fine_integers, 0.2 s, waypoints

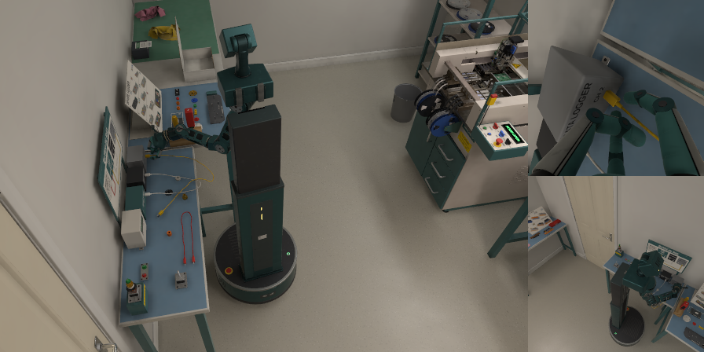R 383 466 912, 10 59 -80, -14 -79 -60, 32, tips 0 29 107, 19 11 152, -19 11 153. Base. Camera -1386 348 2606, 63 -19 -75, -30 -95 -1
38337,46573,91209,-24939,2185,-722,3230,0,2923,10682,1925,1112,15201,-1895,1094,15252,0,0,0

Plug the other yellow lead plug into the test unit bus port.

36471,44020,105209,-20917,1215,-2840,3113,0,2870,10650,1925,1127,15209,-1854,1128,15256,41,1,1
